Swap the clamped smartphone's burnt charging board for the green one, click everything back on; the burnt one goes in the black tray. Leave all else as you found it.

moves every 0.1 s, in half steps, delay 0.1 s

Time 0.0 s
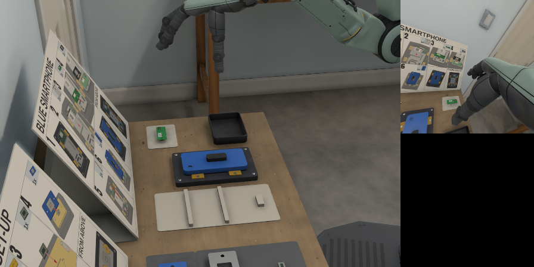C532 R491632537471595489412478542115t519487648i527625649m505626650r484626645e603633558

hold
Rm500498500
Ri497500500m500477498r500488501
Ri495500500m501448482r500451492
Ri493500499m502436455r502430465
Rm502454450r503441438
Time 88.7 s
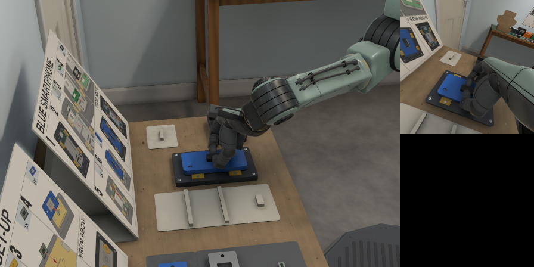C532 R503683510466594498493500600004t523538628i527569631m508554576r487552568e597626534

hold
Rt501509496i500492495
Rt500501499i500498499
Rt500499500i500501500
hold
Rt500499500i500501500
Rt500499500i500501500
Rt500495500i500504500
Rt500491502i499511499m500499506r500498505
Rt500493500i498509499m500498509r500497508
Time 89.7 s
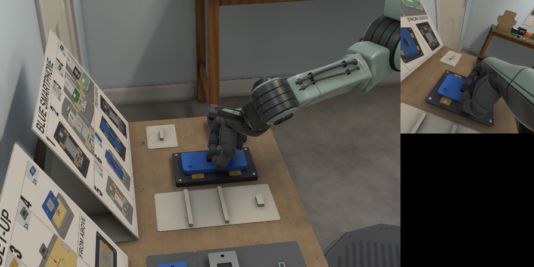C532 R503683510466594497493500600011t523534628i527574631m508554576r487552568e597626534

Rt499497500i497505500m500499510r500497508
R500498500m500500507r500499506
R498488501t499502500m500501505r500500504
R501474502t500502500m500500503r500500503
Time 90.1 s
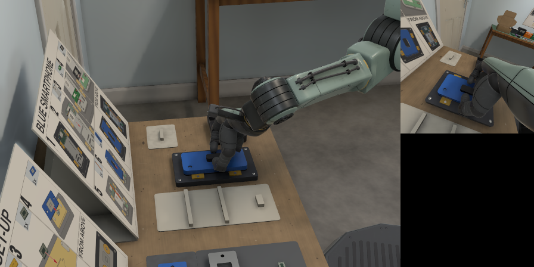C532 R503682510466594497493500600018t522529629i524581631m508552587r487549577e597627534

R508460501t500502500
R521450503500496500500t500502500
R535446504500494500500
R539444506500494500500
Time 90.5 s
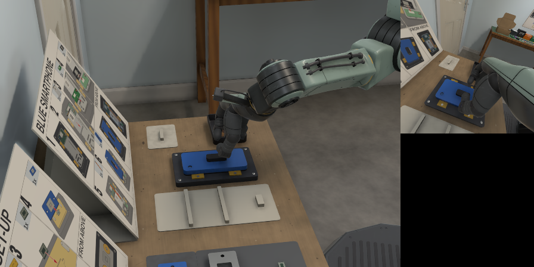C532 R506673511466594496491500600016t522532629i523581631m508552589r487548579e599627535

R529446504
R514452501502498499500
R503464500
R499476498
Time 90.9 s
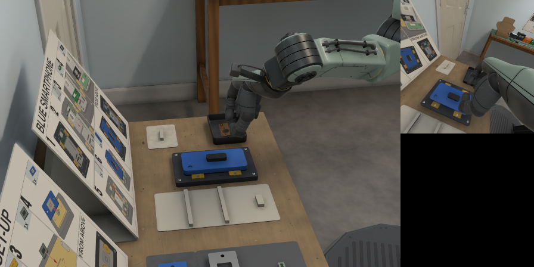C532 R512662511466594496488500599015t522532629i523581631m508552589r487548579e603629537

hold
hold
R501500502
hold
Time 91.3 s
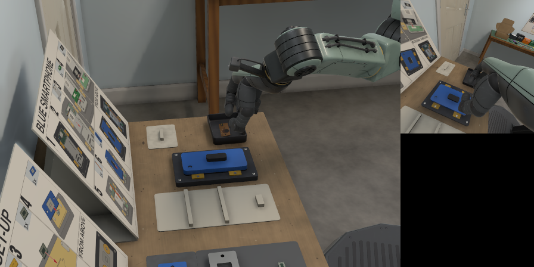C532 R512660511466594496488500599015t522532629i523581631m508552589r487548579e603629537

hold
hold
hold
hold
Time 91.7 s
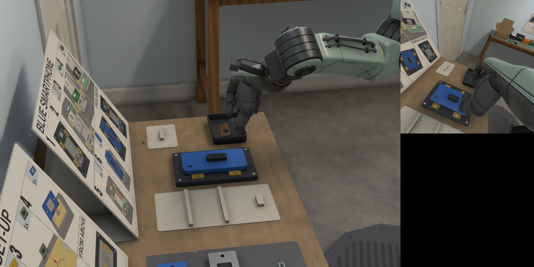C532 R512660511466594496488500599015t522532629i523581631m508552589r487548579e603629537

hold
hold
hold
hold
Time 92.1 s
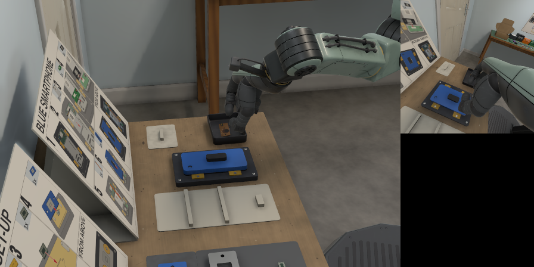C532 R512660511466594496488500599015t522532629i523581631m508552589r487548579e603629537

done
